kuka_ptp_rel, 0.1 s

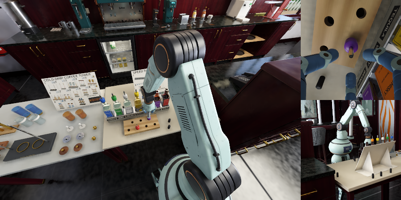R joints -2 33 116 -1 25 26, 430 18 872, 0 0 -100, 92 -39 0, 43, tips 0 -30 146, 25 15 146, -26 15 147. Torso joints 305. Base. Camera 40 179 1552, 58 -26 -77, -41 -91 0

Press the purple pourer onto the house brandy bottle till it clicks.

PTP_REL {A1 -0.11, A2 0.96, A3 -0.20, A4 -0.06, A5 -0.77, A6 0.16}
GRIP(43.6)
